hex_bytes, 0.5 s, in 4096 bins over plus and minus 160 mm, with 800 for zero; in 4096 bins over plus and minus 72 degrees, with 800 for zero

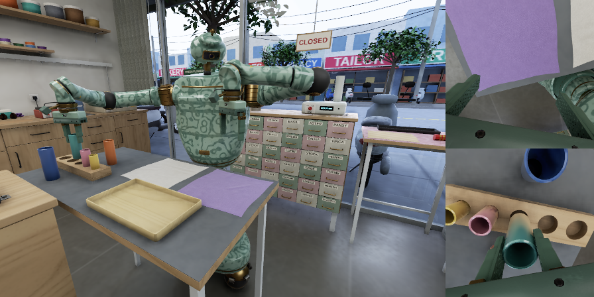R -626 205 849, -2 100 1, -99 -2 11, 39. L 30 162 745, -1 100 0, -50 -1 86, 110. Base. Camera 346, 0 28 96, 100 1 0

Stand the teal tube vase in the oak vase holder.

7FA7FD8118018007F1BC6800800800800800800000800800800
